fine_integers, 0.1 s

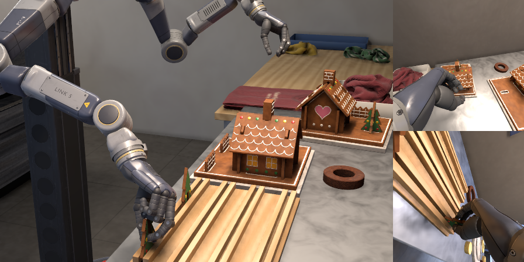R 452 -562 52, 0 -53 -85, 100 -1 0, 2, tips 16 38 124, 22 56 123, 4 56 122, -10 40 65, -21 39 59. L 514 281 252, 9 -49 -87, -98 -17 0, 12, tips 15 -33 124, 21 -60 125, 4 -61 125, -12 -61 121, -27 -63 109. Base. Camera 815 -1348 559, -31 89 -33, 95 32 0
45169,-56158,5214,19136,18947,-5443,223,1601,3850,12368,2180,5573,12313,427,5571,12230,-974,4026,6539,-2146,3908,5949,51387,28105,25202,21080,-17701,5692,1238,1476,-3314,12434,2093,-6016,12526,407,-6088,12478,-1224,-6112,12129,-2747,-6305,10919,0,0,0

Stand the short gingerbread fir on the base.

45192,-56183,5367,19168,18955,-5399,0,1770,5328,11794,2118,4945,12055,453,4983,11908,-1022,4023,6621,-2084,3909,5975,51402,28073,25210,21081,-17701,5689,1246,1473,-3304,12436,2096,-6032,12531,408,-6092,12475,-1249,-6099,12180,-2742,-6301,10920,-3,4,2
